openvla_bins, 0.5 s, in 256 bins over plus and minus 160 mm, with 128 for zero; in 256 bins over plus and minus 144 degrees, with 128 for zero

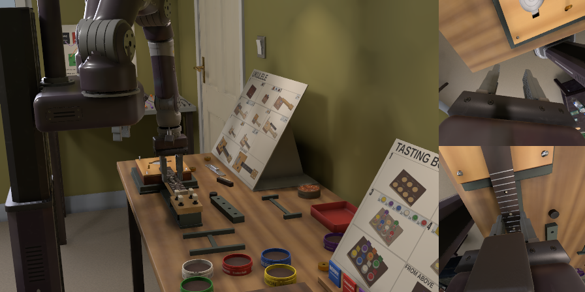R -140 91 1653, 4 97 24, 96 -10 25, 35. L -331 -36 1895, 3 97 24, -29 24 -93, 50. Base. Camera 549, -3 -97 -24

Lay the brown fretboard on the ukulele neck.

128 122 126 128 128 128 129 164 120 127 128 133 129 94 128 128 128
